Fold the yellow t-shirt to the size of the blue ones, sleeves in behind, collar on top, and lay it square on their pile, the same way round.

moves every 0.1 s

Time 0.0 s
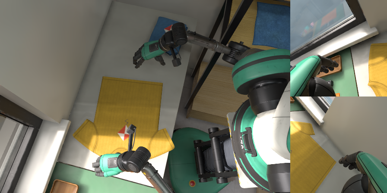C571 R504736369500600500400500493096t515488623i521606624m504606625r487607622l472604602e598733380 L466740269500600500600500506096t515512623i521394624m504394625r487393622l472396602e545723211

hold
B502501495
B506503481
B510506464
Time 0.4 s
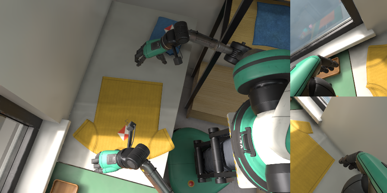C571 R506736372500600500400500497096t515488623i521606624m504606625r487607622l472604602e599733380 L465740273499600500600501502096t515512623i521394624m504394625r487393622l472396602e542723212

L498501499 B515509450
B518510441
B519510437
B518510440
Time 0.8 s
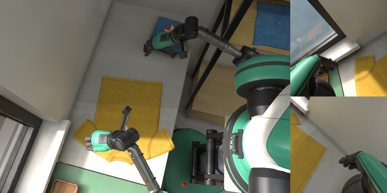C571 R516736382500600500401500515096t515488623i521606624m504606625r487607622l472604602e609733374 L457740292500600500599500484096t515512623i521394624m504394625r487393622l472396602e524723218

B516508449
B511506462
B506504479
hold
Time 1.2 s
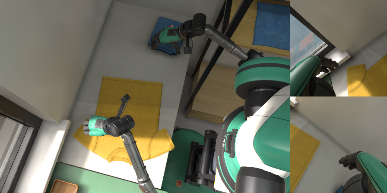C571 R521737387500600500403500524096t515488623i521606624m504606625r487607622l472604602e615733369 L455740303500600500597500475096t515512623i521394624m504394625r487393622l472396602e513723224

hold
hold
hold
hold
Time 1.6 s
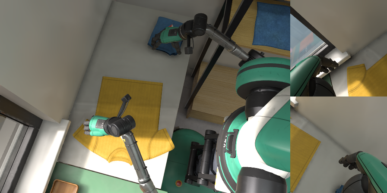C571 R522736387500600500403500524096t515488623i521606624m504606625r487607622l472604602e615733369 L455740303500600500597500475096t515512623i521394624m504394625r487393622l472396602e513723224

R492507499t500503501i500497501m500497500r500497500l500498501 L498506498t500497501i500503501m500503500r500503500l500502501
R485513497500499500500t500508501i500492501m500491500r500491500l500494503 L498512496500499500500t500492501i500508501m500509500r500509500l500506503
R481517496t500512501i500489501m500488500r500488500l500492504 L498516495t500488501i500511501m500512500r500512500l500508504
R478518495500499500500t500512500i500488500m500488500r500488500 L498518495500499500500t500488500i500512500m500512500r500512500
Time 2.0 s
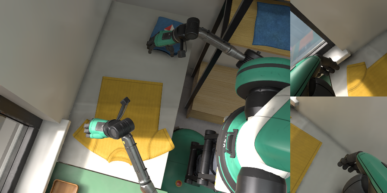C571 R515742386501600500403501523082t515498625i521595626m504596625r488596622l472597606e612733369 L454745301500600500597500476082t515501625i521405626m504404625r488404622l472403606e514725223

R476521495t500504501i500499500m500499500r500495500l501495502 L498520495500498500500t500496501i500501500m500501500r500506500l501505502
R474523495500499501500t501520500i500490501m500494500r500495500l501494503 L497521495t500480500i500510501m500506500r500505500l501506503
R472524495500498501500t500504500i500496500 L497523494500499500500t500496500i500504500m500504500
R471525494t500512500i500494500m500496500 L497524493500498500500t500488500i500506500
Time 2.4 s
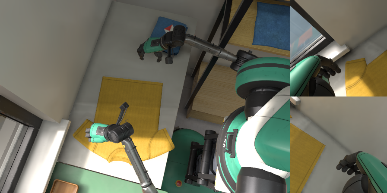C571 R503753384501600500402501521062t515511625i521587626m504589625r488589622l473591608e606734370 L453755299500600500598500479063t515489625i521413626m504411625r488410622l473409608e517728221

R470527493500499501500t499493499i500503499m500499500 L496524493500498500500t500507499i500497499
R469527494500498501500i500501499 L496525493500498500500i500499499m500501500
R468527494t500493499 L496526493
R468528493500499501500 L497526493500498500500
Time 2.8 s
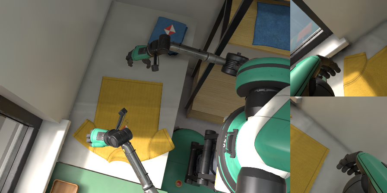C571 R489765381501600500402501518068t515505624i521588625m504589625r488589622l473590609e596736368 L451767296500600500598500481068t515495624i521412625m504412625r488411622l473410609e519730219

R468528493500498501500 L497525493
R469528494 L497526493500498500500
R469527494500499501500 L496525493e503502497
R470526494500499501500 L497524494500498500500e502502497
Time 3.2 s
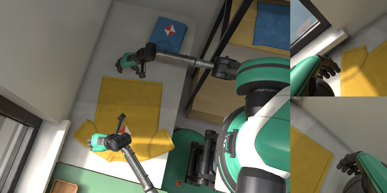C571 R476777378501600500401501516068t515505624i521588625m504589625r488589622l473590609e584737365 L449778293500600500599500484068t515495624i521412625m504412625r488411622l473410609e521732218

R472524493500499501500 L497522493
R473524494500499501500 L497522494500498500500
R475522495500499501500 L497520494
R477520495500499501500 L498518495
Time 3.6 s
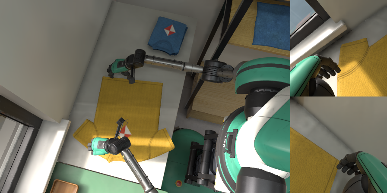C571 R464787376501600500401501514068t515505624i521588625m504589625r488589622l473590609e572737361 L448787290501600499599499486068t515495624i521412625m504412625r488411622l473410609e523733218

R480517495500499501500 L498516496501499501500
R483514495500499501500 L498513496
R490508497 L499508497500499500500
R497503499
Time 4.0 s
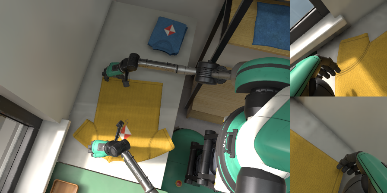C571 R458792375500600500401500513068t515505624i521588625m504589625r488589622l473590609e565735358 L447792289500600500599500487068t515495624i521412625m504412625r488411622l473410609e524734218

hold
hold
hold
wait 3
R501499501
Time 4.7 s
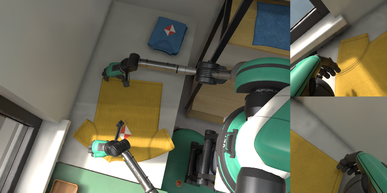C571 R458792375500600500401500513068t515505624i521588625m504589625r488589622l473590609e565735358 L447792289500600500599500487068t515495624i521412625m504412625r488411622l473410609e524734218

hold
hold
hold
R499504499 L499504500
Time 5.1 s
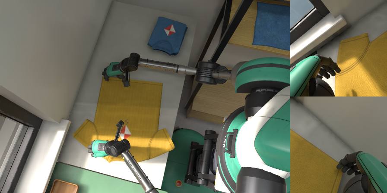C571 R458792375500600500401500513068t515505624i521588625m504589625r488589622l473590609e565735358 L447792289500600500599500487068t515495624i521412625m504412625r488411622l473410609e524734218

R499509499 L498509500
R499511499 L497511501
R499510500 L497510501
R500506500
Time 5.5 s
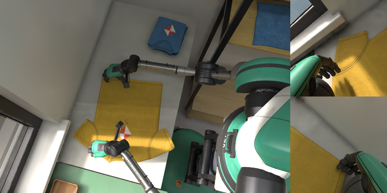C571 R458796375500600500401500513068t515505624i521588625m504589625r488589622l473590609e564735357 L446796289500600500599500487068t515495624i521412625m504412625r488411622l473410609e524734220

hold
hold
L501500499
hold
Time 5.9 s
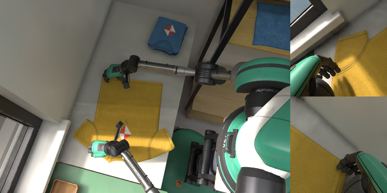C571 R458796375500600500401500513068t515505624i521588625m504589625r488589622l473590609e564735357 L446797289500600500599500487068t515495624i521412625m504412625r488411622l473410609e524734220

R500502500 L500502500
R500503500 L500503500
R500503500 L500503500
R500502500 L500502500
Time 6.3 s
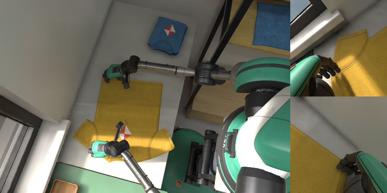C571 R458798375500600500401500513068t515505624i521588625m504589625r488589622l473590609e563735357 L446798289500600500599500487068t515495624i521412625m504412625r488411622l473410609e524734220

R500503499 L500502500
R500503499 L500503500
R500503500 L500503500
R500503501 L501503500
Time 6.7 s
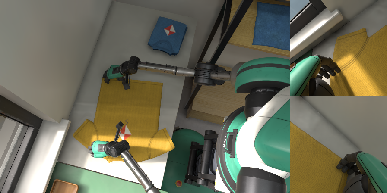C571 R458799375500600500401500513068t515505624i521588625m504589625r488589622l473590609e563735357 L446799289500600500599500487068t515495624i521412625m504412625r488411622l473410609e524734221

R500503500 L501503500
R501503500 L500504500
hold
R500504500
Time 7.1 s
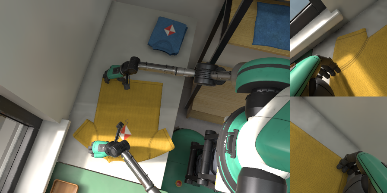C571 R458799375499600500401499513068t515505624i521588625m504589625r488589622l473590609e563735356 L446799289499600500599501487068t515495624i521412625m504412625r488411622l473410609e524734221

Li500499501
Lm500499501
Rt500501501i500501501
Lt500499500
Rt500504500i500496500m500497500r500497500l500496500 Lt500496500i500500499m500503500r500503500l500504500
Ri500497500m500495501r500495500l500494500 Lt500494500i500502499m500505500r500505500l500506501
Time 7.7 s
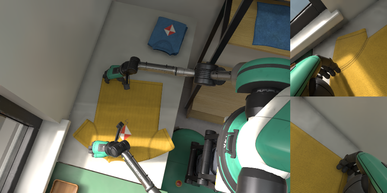C571 R458799375499600500401499513066t515506625i521586626m504587625r488587622l473587609e563734356 L446799289499600500599501487067t515494624i521412625m504412625r488412622l473413609e524734221

Ri500497500r500495500l500494500 Lt500494500i500504500r500505500l500506500
Rt500505500i500495500m500495500r500495500l500494500 Lt500494500i500506500m500505500r500505500l500505500
Rt500505500m500495500r500495500l500494500 L501504499t500494500i500506500m500505500r500505500l500504500
Rt500505500i500496500m500495500r500495500l500494500 Li500505500m500505500r500505500l499505500
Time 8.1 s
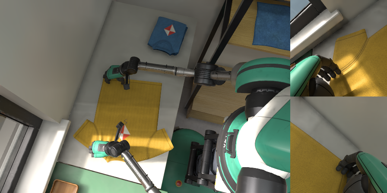C571 R457799375499600500401499513058t515509624i521582626m504582625r488581622l473579609e563734356 L446799290499600500599501487056t515488624i521418625m504418625r488419622l473419609e524734221

Rt500505500i500495500m500495500r500495500l500494500 Lt500495500i500505500m500505500r500505500l500505500
Rt500505500i500495500m500495500r500495500l500494500 Li500505500m500505500r500505500l500504500
Rt500505500i500495500m500495500r500495500l500495500 Lt500495500i500505500m500505500r500505500l500505500
Rt500505500i500495500m500495500r500495500l500495500 Li500505500m500504500r500505500l500505500
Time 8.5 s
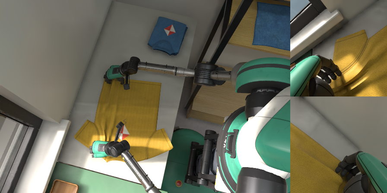C571 R457799375499600500401499513049t515513624i521577626m504576625r488574622l473572609e563734356 L446799290499600500599501487047t515485624i521423625m504423625r488425622l472426609e524734221

R501505501t500505500i500495500m500495500r500495500l500495500 Lt500495500i500505500m500504500r500505500l500505500
Rt500505500i500494500m500496500r500495500l500495500 Lt500495500i500505500m500504500r500505500l500505500
R501504501t500506500i500494500m500496500r500495500l500495500 Li500504500m500504500r500505500l500505500
Rt500506500i500494500m500496500r500495500l500496500 Lt500495500i500504500m500504500r500505500l500505500
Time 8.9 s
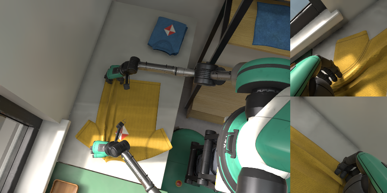C571 R457799375499600500401499513039t515517624i521571626m504571625r488568622l473565609e563734356 L446799290500600500599500487039t515482624i521427625m504428625r488432622l472432609e524734221

Rt500506500i500494500m500496501r500495500l500496500 Lt500495500i500504500m500504500r500505500l500505500
Rt500506500i500494500m500496501r500495500l500496500 Lt500495500i500504500m500504500r500505500l500505500
Rt500506500i500493500m500495500r500495500l500496500 Lt500495500i500504500m500504500r500505500l500505500
Rt500506500i500493500m500494500r500495500l500496500 L500504499t500494500i500504500m500504500r500505500l500505500
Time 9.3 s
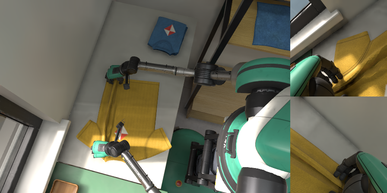C571 R457799375499600500401499513028t515522625i521564626m504565625r488561622l472560609e563734356 L446799290500600500599500487031t514478625i521432625m504433625r488438622l472439609e524734221

Rt500506500i500493500m500495500r500495500l500496500 Lt500494500i500504500m500504500r500505500l500505500
Rt500507500i500493500m500495500r500495500l500495500 Lt501494500i500504500m500504500r500505500l500505500
Rt500507500i500492499m500495500r500495500l500495500 Lt501493499i500504500m500504500r500505500l500505500
Rt500507500i500492499m500495500r500494500l500495500 Lt500493499i500504500m500504500r500505500l500506500
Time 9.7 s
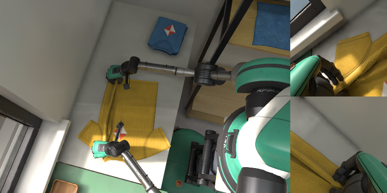C571 R457799375499600500401499513014t515528625i521556626m504559625r488555622l472554609e563734356 L446799290500600500599500487021t515472624i521437625m504438625r488445622l472445609e524734221

Rt500507500i500493499m500495500r500494500l500495500 Lt500494500i500504500m500504500r500505500l500506500
Rt500508499i500494499m500495500r500494500l500495500 L500503499t500495500i500504500m500504500r500506500l501505500
Rt500509499i500494499m500495500r500495500 Lt500495500i500504500m500504500r500506500
R501504500t500504499m500495500 L500504499t500494500i500504500m500504500
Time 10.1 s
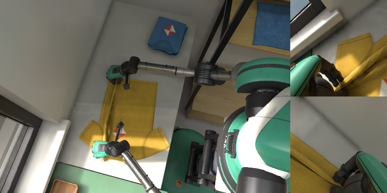C571 R458799375500600500401500513005t515532625i521550626m504553626r487548622l472549609e563734356 L446799290500600500599500487011t515468625i521442625m504442625r487451622l473451610e524734221

Rm500494500 Lt500494500i500504500m500505500
Rm500494500 Lt500493499i500504500m500505500
Rt502522493i499491496m500496497 Lt500494499i500505500m500505500
Rt504539483i498482491m501493494 Lt500497499i500505500m500505500
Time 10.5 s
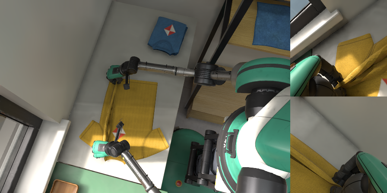C571 R458799375500600500401500513002t515532625i522549625m504549625r488547622l472549609e563734356 L446799290500600500599500487004t515465625i521446626m504447626r488452622l473451609e524734221

Rt507550471i496475486m501489492 Li500506499m500506499
R500504501t507548472m501488493 Li500507498m500506499
L500504499t501488497m500503498
Rt507547472 Lt504470488i499514494m501507496
